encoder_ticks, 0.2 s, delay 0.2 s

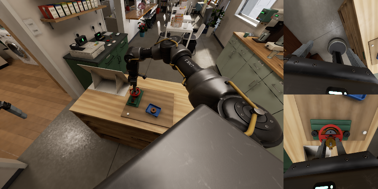R joints 91 30 -111 72 -71 7 79, 608 -312 150, 0 0 -100, -81 59 0, 31. L joints 119 36 -113 94 -83 22 144, 549 315 361, 0 0 -100, 0 -100 0, 110. Torso joints 874. Head -35 49. Camera 114 -44 716, 54 -37 -76, -57 -82 0
3089,2390,783,2866,1244,2133,2944,31,3399,2462,763,3115,1098,2303,3686,110,874,1655,2610

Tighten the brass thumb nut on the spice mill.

3090,2390,785,2867,1240,2132,3531,0,3399,2463,767,3113,1093,2303,3684,110,872,1655,2611
